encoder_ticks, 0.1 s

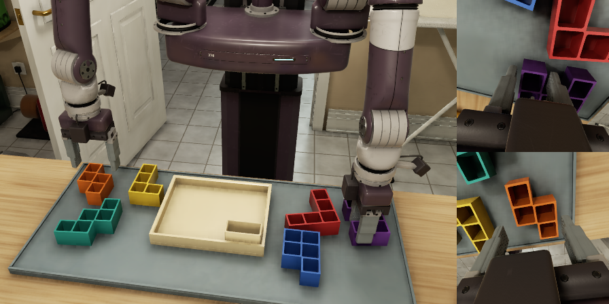R joints 22 37 23 109 0 11 -22, 373 -314 84, 0 0 -100, 0 -100 0, 78. L joints 8 46 28 87 0 19 -90, 455 244 47, 0 0 -100, -99 -14 0, 44. Torso joints 830. Base. Camera 1099 91 650, -81 -13 -57, -15 99 -1
2297,2470,2313,3287,2050,2170,1797,78,2139,2567,2368,3039,2048,2265,1022,44,830,0,0,2048

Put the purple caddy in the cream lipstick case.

2297,2470,2313,3287,2050,2170,1797,78,2140,2565,2369,3041,2047,2264,1028,4,830,0,0,2048
